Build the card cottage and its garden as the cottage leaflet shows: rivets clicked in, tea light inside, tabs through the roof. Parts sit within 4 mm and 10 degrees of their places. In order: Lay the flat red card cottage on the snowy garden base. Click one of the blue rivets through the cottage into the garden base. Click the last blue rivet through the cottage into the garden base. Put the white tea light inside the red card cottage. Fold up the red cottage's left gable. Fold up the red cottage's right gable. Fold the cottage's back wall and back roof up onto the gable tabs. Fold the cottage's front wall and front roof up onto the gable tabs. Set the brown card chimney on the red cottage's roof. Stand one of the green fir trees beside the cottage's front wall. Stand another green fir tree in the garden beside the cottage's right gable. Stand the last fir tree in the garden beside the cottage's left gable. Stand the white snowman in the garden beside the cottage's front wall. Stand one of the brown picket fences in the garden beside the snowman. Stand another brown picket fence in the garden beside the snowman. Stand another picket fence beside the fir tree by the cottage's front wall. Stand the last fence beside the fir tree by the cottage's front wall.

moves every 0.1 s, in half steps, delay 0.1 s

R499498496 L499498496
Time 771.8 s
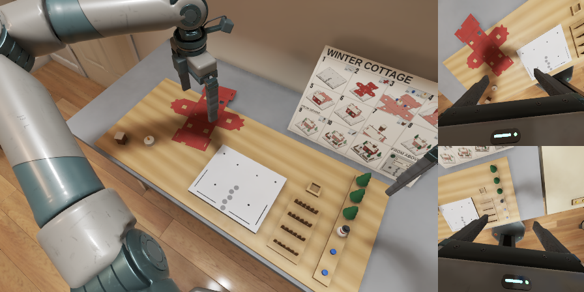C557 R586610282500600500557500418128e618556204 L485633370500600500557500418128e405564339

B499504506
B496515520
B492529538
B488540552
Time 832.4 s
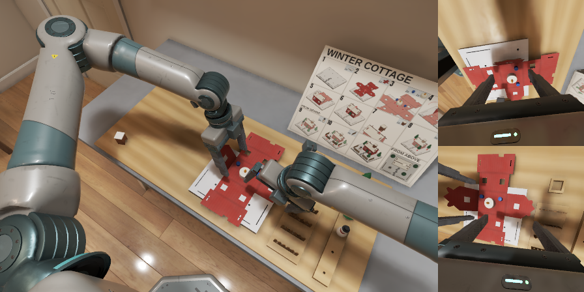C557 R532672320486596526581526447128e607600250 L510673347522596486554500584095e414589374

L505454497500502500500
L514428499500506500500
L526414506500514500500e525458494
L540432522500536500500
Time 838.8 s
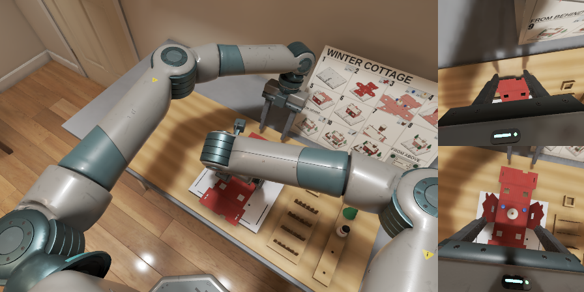C557 R514673337519594529584499446128e575592280 L543681380486597478584500446069e472603367

R503498497500500500480
R501498498
hold
hold
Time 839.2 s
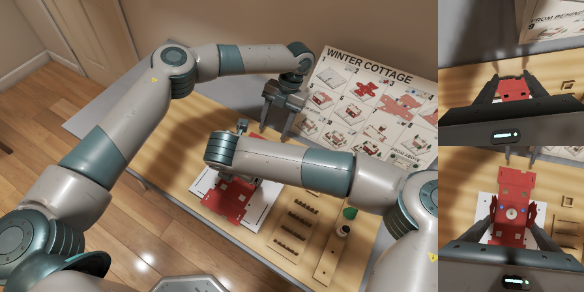C557 R515673337519594529584499446108e576592279 L543680380486597478584500446069e472603367

R499498496500500500504
hold
hold
hold
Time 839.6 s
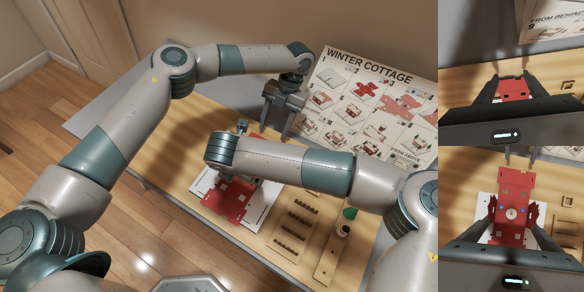C557 R515673336519594529584499446112e576592280 L543681380486597478584500446069e472603367

hold
hold
R501498498
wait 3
L494510491502500500500
L491524486
L488534482
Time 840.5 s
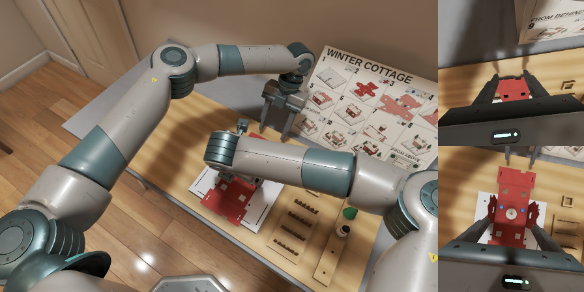C557 R515673336519594529584499446112e576592279 L542682379486597478584500445069e471603368

L488532484e495514503
L491522486
L493508487
L496492491497498503500
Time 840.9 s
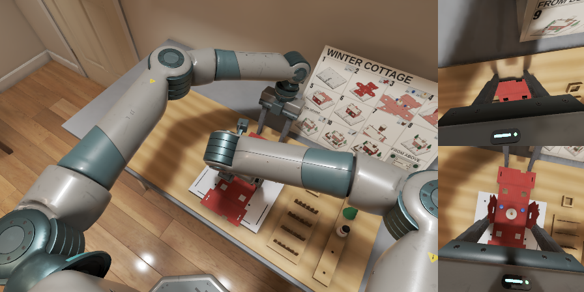C557 R515673336519594529584499446112e576592279 L540687377486597479584500445069e469605368

L496480493493498506500
L498472490489500507500
L498468490491500506500
L495466489
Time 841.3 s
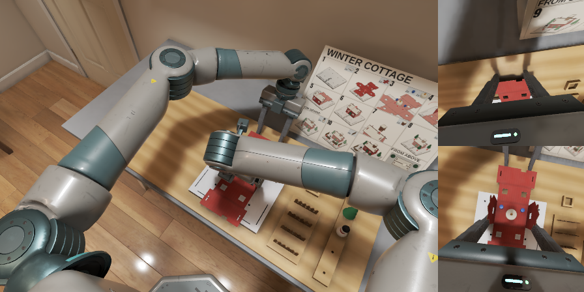C557 R515673337519594529584499446112e576592279 L540683376483595475584500446069e471604368

L493464487497500503500
L491462486
L490460482
L487456478
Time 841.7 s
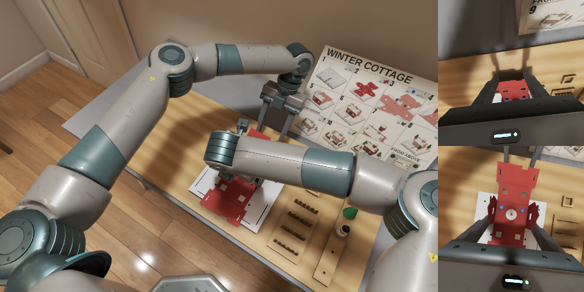C557 R515673336519594529584499446112e576592279 L539678375482595473584500446069e470601368

L483452473500500500500
L480448468503500497500e467464510
L476446460505500497500
L473446455507500494500
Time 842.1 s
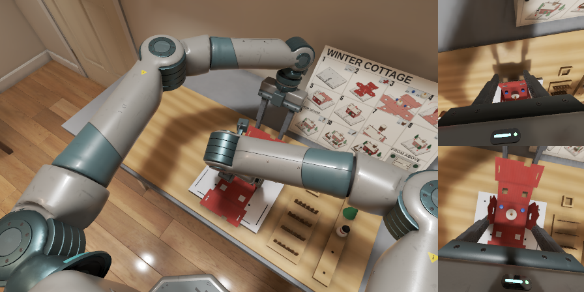C557 R515673336519594529584499446112e576592279 L536670371483595475584500446069e464596370

L469448448507500496500
L467450446505500497500
L466454442503500497500
L466460442
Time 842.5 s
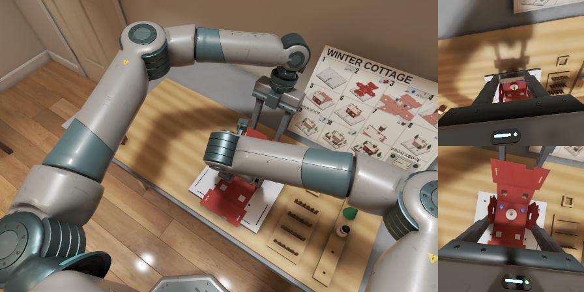C557 R515673336519594529584499446112e576592279 L531663363486597479584500446069e456590372

L467468446
L477478462
L487486478
L495494489
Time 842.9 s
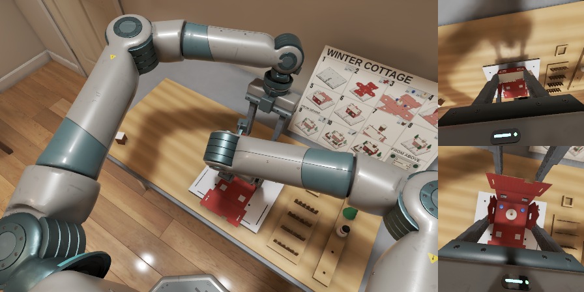C557 R515673336519594529584499446112e576592279 L527659356486597479584500446069e451588372

hold
hold
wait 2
L499498494
L494496485497500503500e506498499
